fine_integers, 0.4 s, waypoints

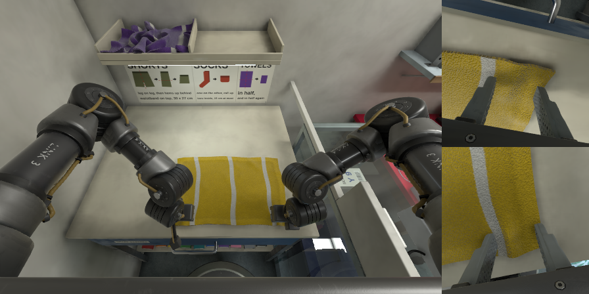R 338 -213 165, 22 0 -98, -2 -100 0, 48. L 343 139 166, 22 0 -97, 2 100 0, 48. Base. Head 0 52. Camera 126 -1 831, 62 0 -78, 0 -100 0
33789,-21289,16536,-31213,258,-3428,4826,34287,13897,16626,296,29153,-39,4807,0,0,0,-5,9004

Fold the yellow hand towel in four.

34291,-21669,22014,-31322,257,-2204,4826,34883,14335,22039,293,29947,-56,4807,1,0,-2,1,8988
